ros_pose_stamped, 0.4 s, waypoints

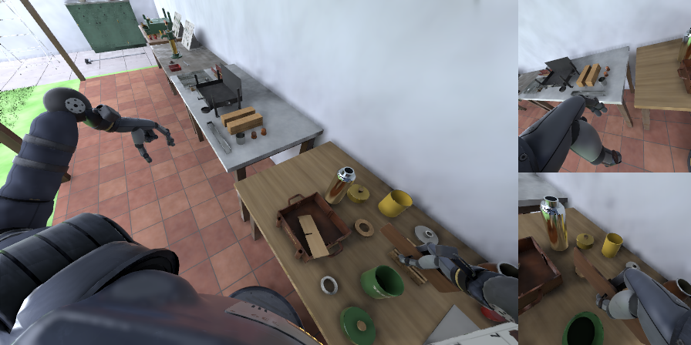R 416 -318 152, -5 32 -95, 96 -25 -13, 0, tips 19 45 124, 23 55 126, 5 46 122, -10 44 56, -22 42 50. L 376 501 328, -5 -22 -97, -100 3 4, 76, tips 15 -1 125, 24 -92 126, 6 -93 125, -10 -40 67, -22 -39 60. Base. Head 24 50. Camera 121 31 717, 59 26 -77, 40 -92 0
right_pose: {position: {x: 0.4156, y: -0.3182, z: 0.1523}, orientation: {x: -0.787, y: -0.595, z: -0.079, w: 0.143}}
right_gripper: {position: 0.0000}
right_thumb: {thumb_x: 0.0191, thumb_y: 0.0454, thumb_z: 0.1237}
right_index: {index_x: 0.0232, index_y: 0.0547, index_z: 0.1260}
right_middle: {middle_x: 0.0055, middle_y: 0.0464, middle_z: 0.1223}
right_ring: {ring_x: -0.0103, ring_y: 0.0436, ring_z: 0.0559}
right_little: {little_x: -0.0219, little_y: 0.0418, little_z: 0.0504}
left_pose: {position: {x: 0.3765, y: 0.5010, z: 0.3282}, orientation: {x: 0.692, y: -0.713, z: 0.063, w: 0.095}}
left_gripper: {position: 0.0762}
left_thumb: {thumb_x: 0.0151, thumb_y: -0.0012, thumb_z: 0.1248}
left_index: {index_x: 0.0239, index_y: -0.0922, index_z: 0.1257}
left_middle: {middle_x: 0.0058, middle_y: -0.0927, middle_z: 0.1253}
left_ring: {ring_x: -0.0100, ring_y: -0.0400, ring_z: 0.0665}
left_little: {little_x: -0.0216, little_y: -0.0394, little_z: 0.0598}
base: {forward: 0.0000, left: 0.0000, turn_left: 0.000}
head: {pan: 0.413, tilt: 0.871}

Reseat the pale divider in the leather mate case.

right_pose: {position: {x: 0.4159, y: -0.3182, z: 0.1522}, orientation: {x: -0.787, y: -0.595, z: -0.080, w: 0.143}}
right_gripper: {position: 0.0004}
right_thumb: {thumb_x: 0.0200, thumb_y: 0.0552, thumb_z: 0.1201}
right_index: {index_x: 0.0217, index_y: 0.0450, index_z: 0.1222}
right_middle: {middle_x: 0.0055, middle_y: 0.0466, middle_z: 0.1224}
right_ring: {ring_x: -0.0104, ring_y: 0.0434, ring_z: 0.0556}
right_little: {little_x: -0.0211, little_y: 0.0410, little_z: 0.0510}
left_pose: {position: {x: 0.4234, y: 0.4195, z: 0.2140}, orientation: {x: 0.633, y: -0.750, z: 0.110, w: 0.158}}
left_gripper: {position: 0.0758}
left_thumb: {thumb_x: 0.0153, thumb_y: -0.0012, thumb_z: 0.1249}
left_index: {index_x: 0.0238, index_y: -0.0916, index_z: 0.1259}
left_middle: {middle_x: 0.0058, middle_y: -0.0925, middle_z: 0.1253}
left_ring: {ring_x: -0.0097, ring_y: -0.0406, ring_z: 0.0660}
left_little: {little_x: -0.0213, little_y: -0.0395, little_z: 0.0598}
